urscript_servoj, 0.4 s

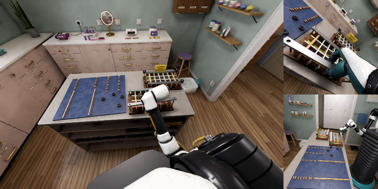R joints 5 5 123 -9 -93 17, 421 -291 119, -1 -4 -100, 94 -34 0, 18, tips 14 31 125, 24 63 126, 6 64 125, -10 43 56, -22 42 51. Torso joints 433. Base. Head -26 48. Camera 63 -38 674, 60 -29 -75, -44 -90 0
servoj([0.0871, 0.0945, 2.1496, -0.1571, -1.6307, 0.2914])
rq_move(208)
set_thumb([0.014, 0.031, 0.125])
set_index([0.024, 0.063, 0.126])
set_middle([0.006, 0.064, 0.125])
set_ring([-0.010, 0.043, 0.056])
set_little([-0.022, 0.042, 0.051])
set_torso([0.433])
set_base([0.000, 0.000, 0.0000])
set_head([-0.4520, 0.8378])

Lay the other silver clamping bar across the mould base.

servoj([0.0979, 0.0554, 2.1376, -0.2228, -1.6308, 0.2749])
rq_move(249)
set_thumb([0.015, 0.044, 0.121])
set_index([0.023, 0.055, 0.124])
set_middle([0.006, 0.059, 0.123])
set_base([0.000, 0.000, -0.0002])
